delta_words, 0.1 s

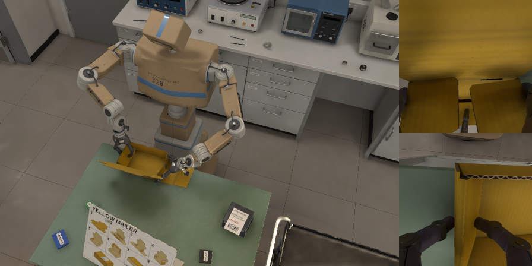R -379 1600 1078, 8 98 -21, 95 -13 -29, 23, tips 0 -21 145, 0 18 145. L -184 1628 1012, -72 66 23, -31 0 -95, 126, tips 0 81 142, 0 -81 141. Base. Camera 2506, 1 79 61, 100 -1 0

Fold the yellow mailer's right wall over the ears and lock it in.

R right 4 up 1 near 1 tipright 1 close 1t500499500i500501500 L left 2 down 1 away 1 tipaway 0 close 1t500473508i500541509 B500500500
